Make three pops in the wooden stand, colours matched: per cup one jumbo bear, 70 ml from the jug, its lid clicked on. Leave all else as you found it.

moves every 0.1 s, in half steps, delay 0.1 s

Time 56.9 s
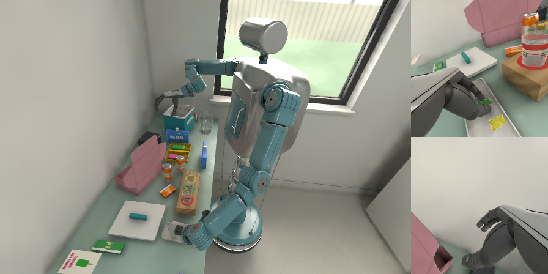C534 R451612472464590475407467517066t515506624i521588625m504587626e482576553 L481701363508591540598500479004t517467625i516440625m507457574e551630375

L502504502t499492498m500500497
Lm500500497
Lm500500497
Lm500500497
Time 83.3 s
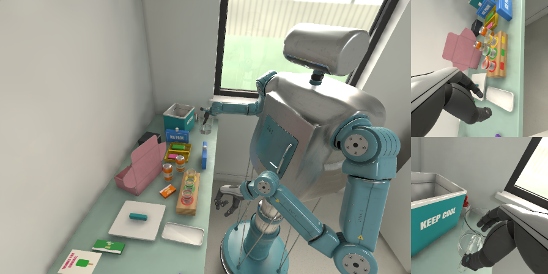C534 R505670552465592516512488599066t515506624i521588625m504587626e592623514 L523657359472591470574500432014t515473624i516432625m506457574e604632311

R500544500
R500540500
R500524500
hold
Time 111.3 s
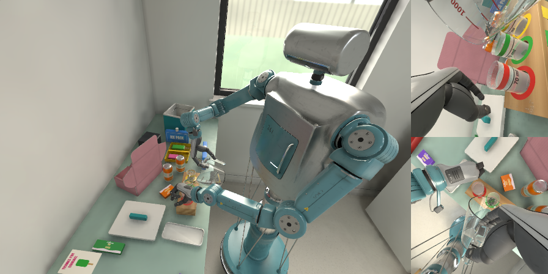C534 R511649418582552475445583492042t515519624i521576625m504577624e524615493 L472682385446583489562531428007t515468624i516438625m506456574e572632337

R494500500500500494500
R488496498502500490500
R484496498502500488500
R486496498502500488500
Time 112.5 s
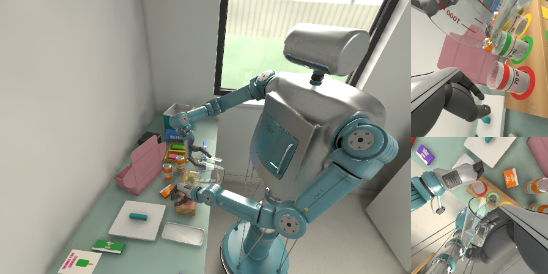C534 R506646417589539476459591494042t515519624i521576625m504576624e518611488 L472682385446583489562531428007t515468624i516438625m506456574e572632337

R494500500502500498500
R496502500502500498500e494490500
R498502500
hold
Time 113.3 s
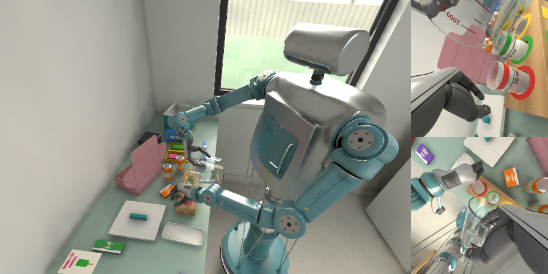C534 R505646417590537476460592494042t515519624i521576625m504577624e517610488 L472682385446583489562531428007t515468624i516438625m506456574e572632337

hold
Rt505530491i500484498
hold
hold
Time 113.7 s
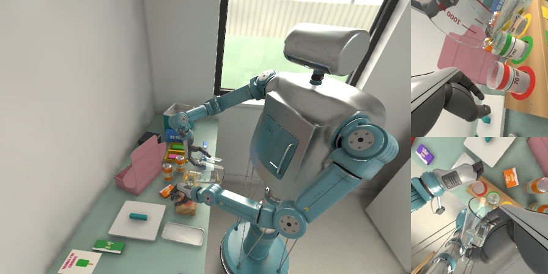C534 R505646417589538476460591494042t515519624i521576625m504577624e517610488 L472682385446583489562531428007t515468624i516438625m506456574e572632337

R500502502500500500500
hold
hold
hold
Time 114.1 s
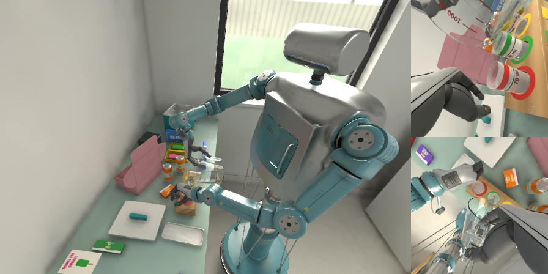C534 R505646417589539476459591494042t516519624i521576626m504577624e517610488 L472682385446583489562531428007t515468624i516438625m506456574e572632337

R504502500500500502500
R508504502500500506500
R510506502498500508500
R512506502498500508500
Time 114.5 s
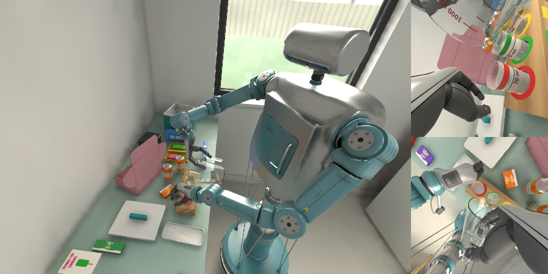C534 R507646417587542476455589494042t516519624i521576626m504576624e518610490 L472682385446583489562531428007t515468624i516438625m506456574e572632337

R512506502498500508500
R508506502500500506500
hold
R500502500500502500500
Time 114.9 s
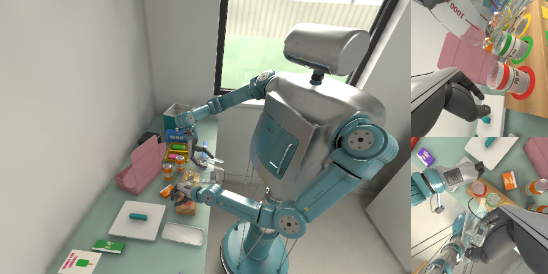C534 R509647418585546475451587493042t516519624i521576626m504576624e520611492 L472682385446583489562531428007t515468624i516438625m506456574e572632337

hold
hold
hold
Rt503530491i499484497m500491499
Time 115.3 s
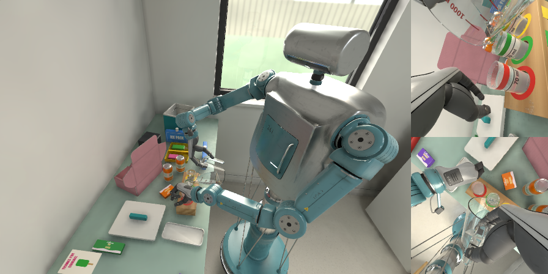C534 R509647417585547475450587493042t516519624i521576626m504576624e520611493 L472682385446583489562531428007t515468624i516438625m506456574e572632337

hold
hold
hold
hold
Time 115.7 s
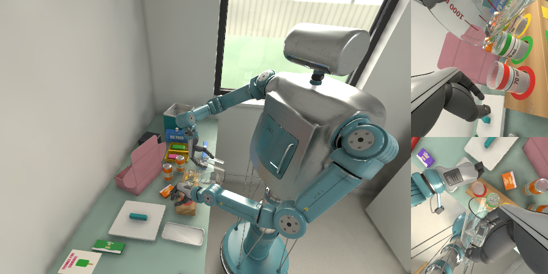C534 R509647417585547475450587493042t515519624i521576626m504576625e520611493 L472682385446583489562531428007t515468624i516438625m506456574e572632337

hold
hold
hold
hold
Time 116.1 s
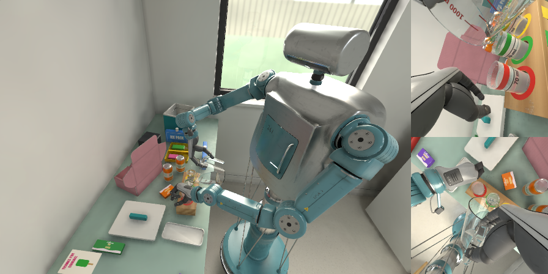C534 R509647417585547475450587493042t515519624i521576626m504576625e520611493 L472682385446583489562531428007t515468624i516438625m506456574e572632337

hold
hold
hold
hold
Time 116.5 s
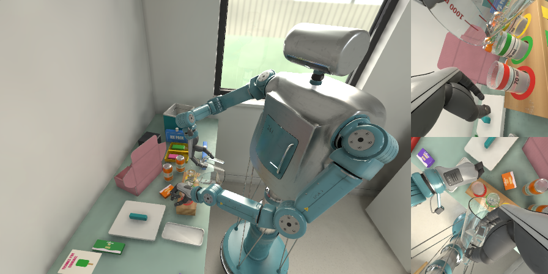C534 R509647417585547475450587493042t515519624i521576626m504576625e520611493 L472682385446583489562531428007t515468624i516438625m506456574e572632337

hold
hold
hold
hold
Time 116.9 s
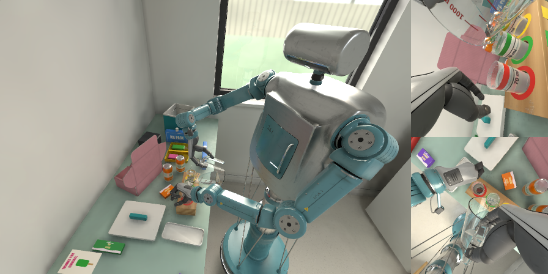C534 R509647417585547475450587493042t515519624i521576626m504576625e520611493 L472682385446583489562531428007t515468624i516438625m506456574e572632337

hold
hold
hold
hold
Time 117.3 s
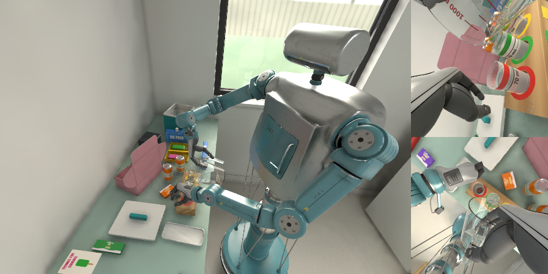C534 R509647417585547475450587493042t515519624i521576626m504576625e520611493 L472682385446583489562531428007t515468624i516438625m506456574e572632337

hold
hold
hold
hold
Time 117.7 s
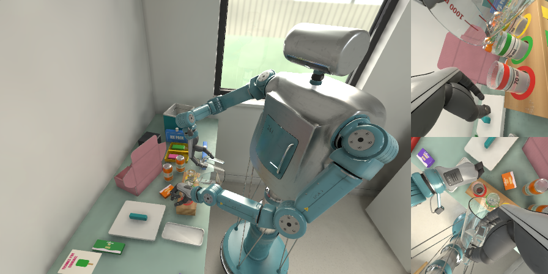C534 R509647417585547475450587493042t515519624i521576626m504576625e520611493 L472682385446583489562531428007t515468624i516438625m506456574e572632337

hold
hold
hold
hold
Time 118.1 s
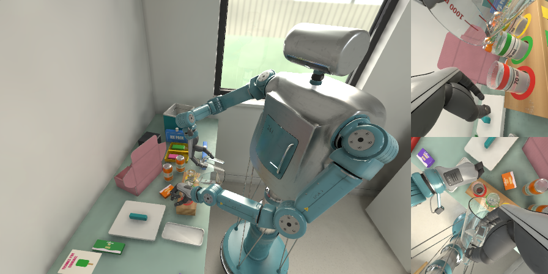C534 R509647417585547475450587493042t515519624i521576626m504576625e520611493 L472682385446583489562531428007t515468624i516438625m506456574e572632337

hold
hold
Rt502530491m500491498
hold
